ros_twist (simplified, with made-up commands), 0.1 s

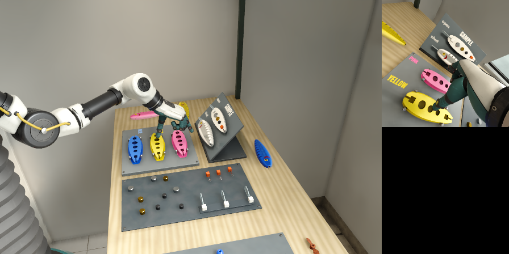R 556 -403 57, 0 0 -100, 72 -69 0, 72, tips 15 -12 123, 15 106 124, 6 44 75, -10 40 66, -21 39 59. Base. Camera -148 -978 646, 69 49 -53, 56 -83 -4

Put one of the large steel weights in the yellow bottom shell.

twist: {linear: {x: -0.181, y: -0.015, z: 0.009}, angular: {x: 0.01, y: 0.02, z: -0.09}}
gripper: {position: 0.052}
thumb: {thumb_x: 0.000, thumb_y: 0.049, thumb_z: 0.000}
index: {index_x: 0.000, index_y: 0.000, index_z: 0.000}
middle: {middle_x: 0.000, middle_y: 0.000, middle_z: 0.000}
ring: {ring_x: 0.000, ring_y: 0.000, ring_z: 0.000}
little: {little_x: 0.000, little_y: 0.000, little_z: 0.000}
cmd_vel: {linear: {x: 0.000, y: 0.000}, angular: {z: 0.00}}
